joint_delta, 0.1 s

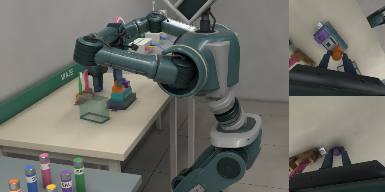R joints 106 13 -118 69 -66 75 -128, 553 -76 15, 0 0 -100, -6 -100 0, 24. L joints 108 30 -92 113 -72 91 -54, 369 73 106, 0 0 -100, -69 73 0, 38. Torso joints 293. Base. Camera -419 1525 617, 40 -86 -33, -91 -41 -3

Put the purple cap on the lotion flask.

R500500500500500500500496 L531497466499517473786500 B500500500
